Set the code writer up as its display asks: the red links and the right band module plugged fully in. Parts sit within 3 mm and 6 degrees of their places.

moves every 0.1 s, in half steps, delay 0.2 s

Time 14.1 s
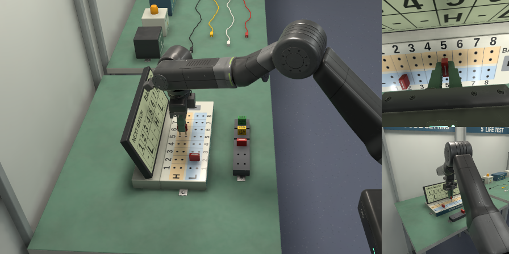C539 R477721516500600500510500599011e548629467

R501516497
R502524499
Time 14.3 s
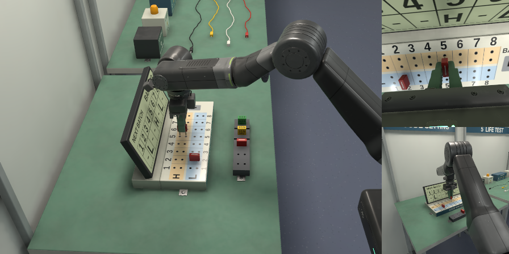C539 R476722516500600500510500599011e548629467

R504530498
R504532498
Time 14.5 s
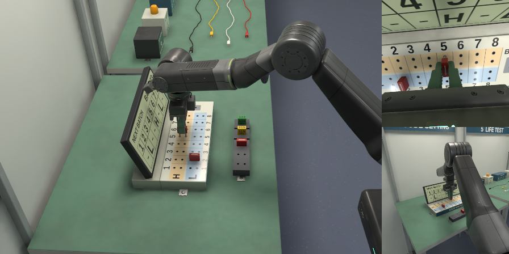C539 R476725516500600500510500599011e547630467

R504534498
R504536498499500498500
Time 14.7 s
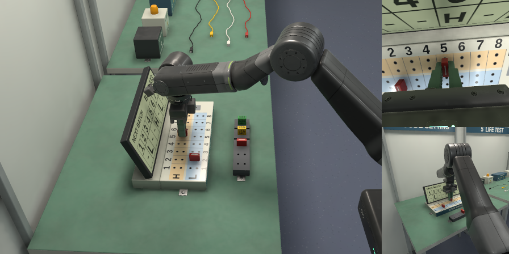C539 R476726516499600500510500599011e547630468

R504530498
R504528498
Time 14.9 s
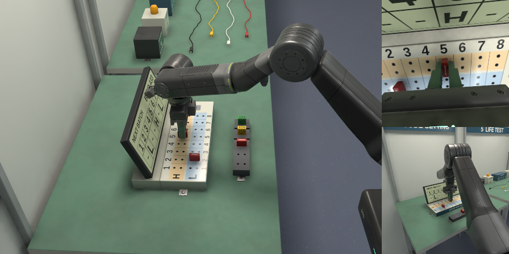C539 R476728516499600500510500599011e546631468

R504512498
R504498498
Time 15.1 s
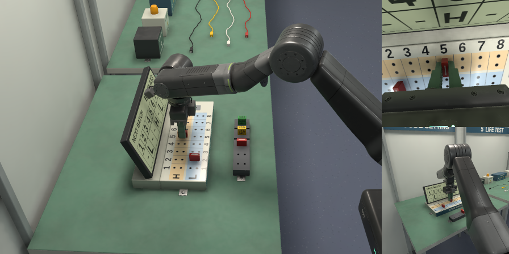C539 R476728516500600500510500599011e546631468

R504494498
hold
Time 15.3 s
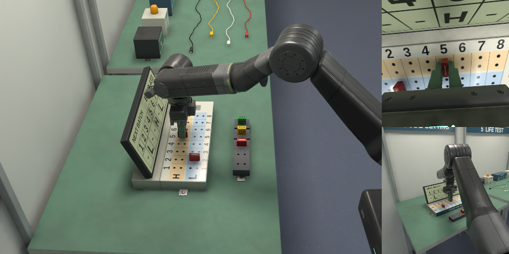C539 R476728516500600500510500599011e546631468

hold
R504494498500500500513
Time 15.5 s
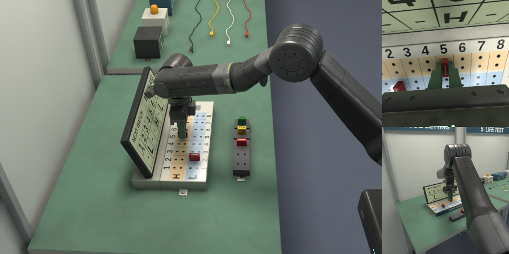C539 R476728516500600500510500599011e547631468

hold
hold
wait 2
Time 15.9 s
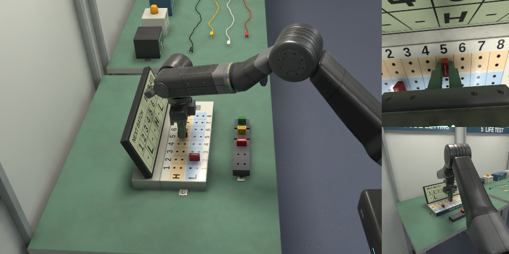C539 R476728516500600500510500599011e547631468

hold
hold
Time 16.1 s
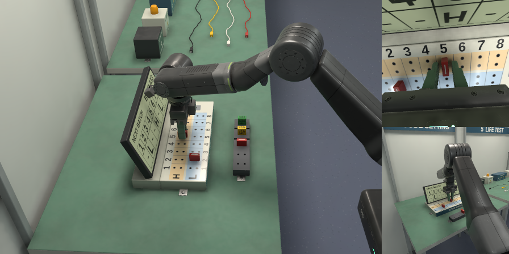C539 R477727516500600500510500599024e547631468

hold
R501480497
R505462497
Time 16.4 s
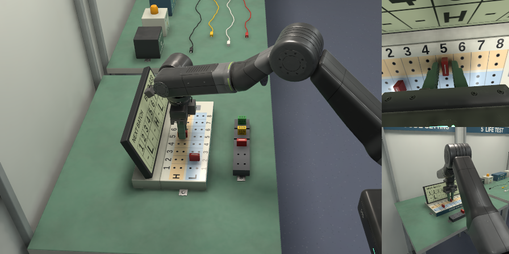C539 R477727516500600500510500599024e547631468

R532454493
R562458486
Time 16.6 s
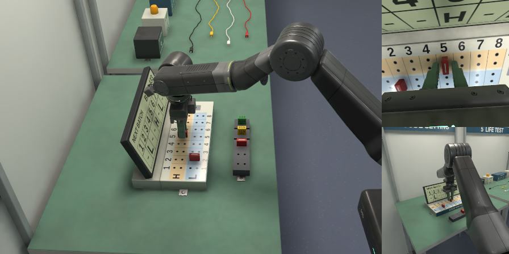C539 R477725516500600500510500599024e547630468

R588468480
R602482475
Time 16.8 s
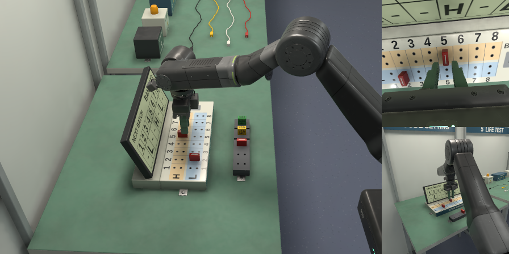C539 R483719515500600500510500599024e553623466

R606494475
R606500475
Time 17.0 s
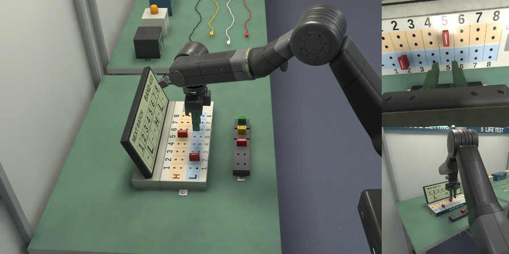C539 R491717513500600500510500599024e556619465

R604508476
R598516477
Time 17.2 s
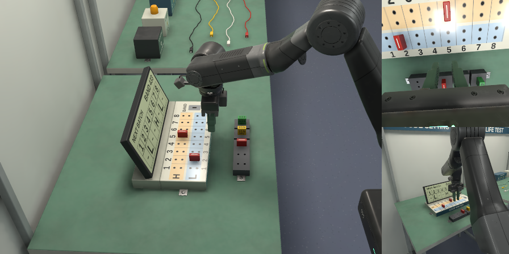C539 R504717510499600500510500599024e567610461

R574524482
R546528488
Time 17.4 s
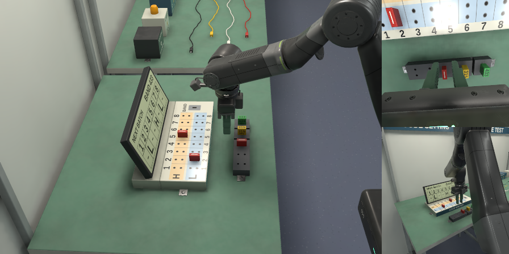C539 R515719507499600500510500599024e573605460

R520520494
hold
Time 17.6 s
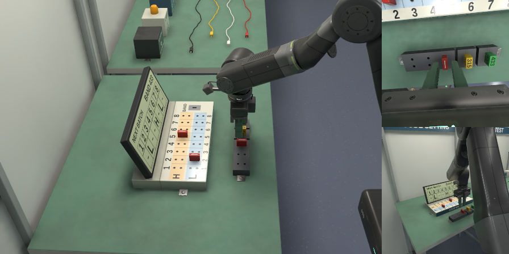C539 R519721506499600500510500599024e575605459

R502500499
hold
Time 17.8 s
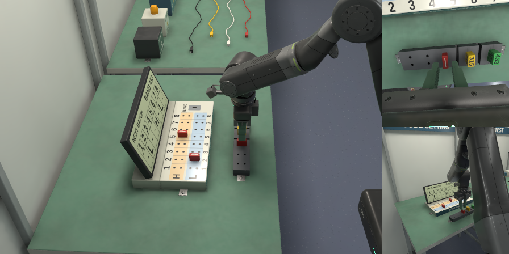C539 R521723506500600500510500599024e575605460

R502500499
R502512499
R501524497
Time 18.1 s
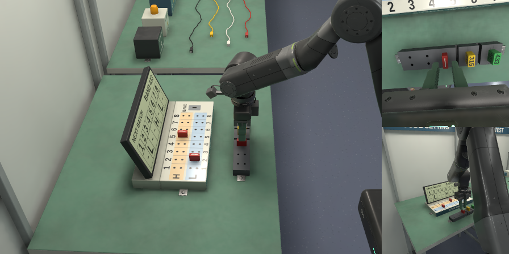C539 R521723506500600500510500599024e575605460

R501530497
R502528499500500500476
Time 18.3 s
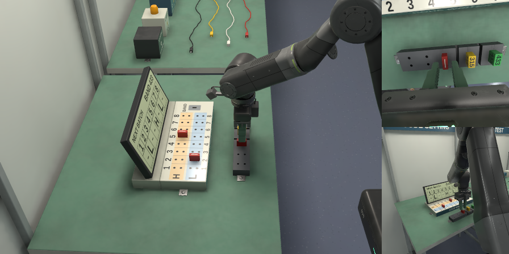C539 R521726506500600500510500599024e573606460

R502518499
R502508499
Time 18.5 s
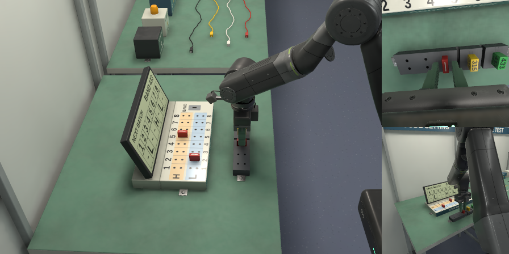C539 R521729506500600500510500599024e571607461

hold
hold
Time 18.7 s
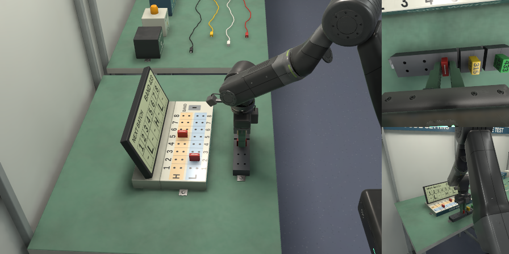C539 R521730506500600500510500599011e571607462

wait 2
R501490497
R501480497
R502464499
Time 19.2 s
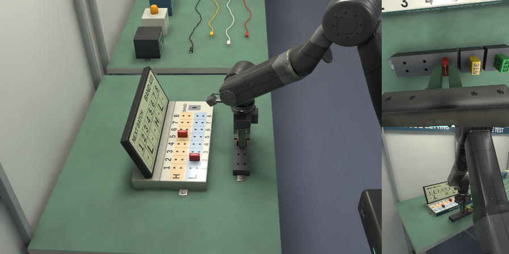C539 R521730506500600500510500599011e571607461

R499454503
R483450515
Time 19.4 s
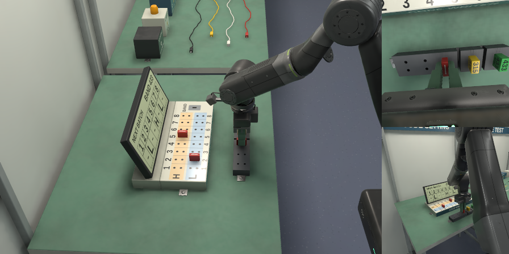C539 R521728506500600500510500599011e573606461

R462456531
R443470547
